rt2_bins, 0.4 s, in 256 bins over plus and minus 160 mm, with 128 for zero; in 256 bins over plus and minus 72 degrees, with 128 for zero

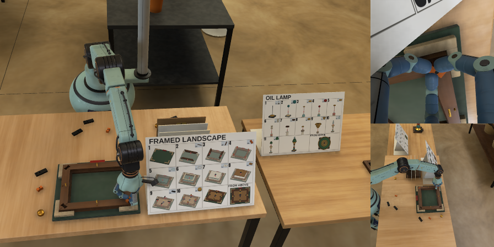R 644 100 33, 3 -3 -100, 70 -71 5, 7, tips 0 -10 132, 11 5 132, -11 5 132. Base. Camera 1520 69 1221, -72 18 -67, 17 98 8

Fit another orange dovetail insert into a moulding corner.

0 128 128 128 128 128 128 235 128 124 129 140 131 135 116 131 135 128 128 128
